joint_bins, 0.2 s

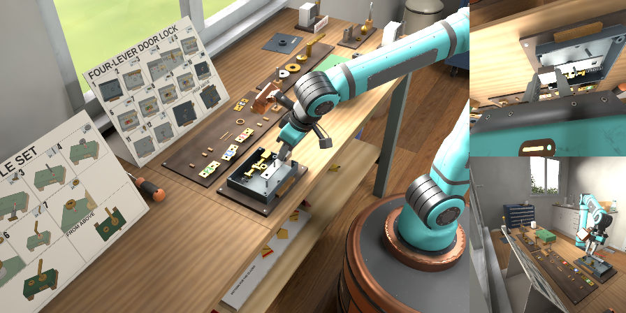R joints -62 -15 120 -17 63 57, 341 394 922, 34 7 -94, -18 98 1, 30. Camera -285 1117 1737, 57 -50 -65, -69 -72 -5

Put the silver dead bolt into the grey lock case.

128 128 128 128 128 128 0
